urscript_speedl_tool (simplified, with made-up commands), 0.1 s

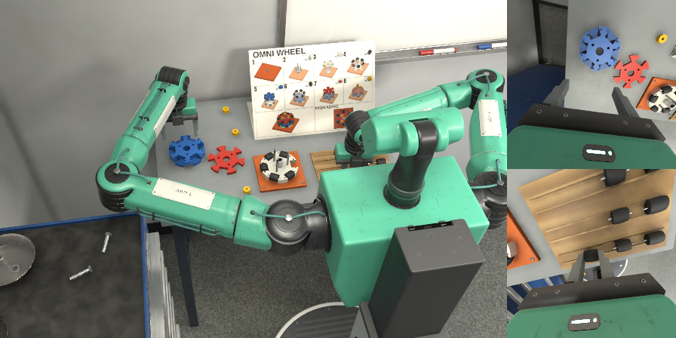R 308 1311 1098, -1 100 1, 100 1 7, 27. L -214 1204 1164, 0 100 0, 99 0 16, 85. Base. Camera 1362, 1 76 65, 100 -1 0

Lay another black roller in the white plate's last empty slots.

right: speedl(in_tool([0.035, -0.146, -0.054, 0.01, -0.05, 1.19]), a=5)
right: rq_move(225)
left: speedl(in_tool([0.000, 0.000, 0.000, 0.00, 0.00, 0.00]), a=5)
left: rq_move(59)
set_base([0.000, 0.000, 0.00])
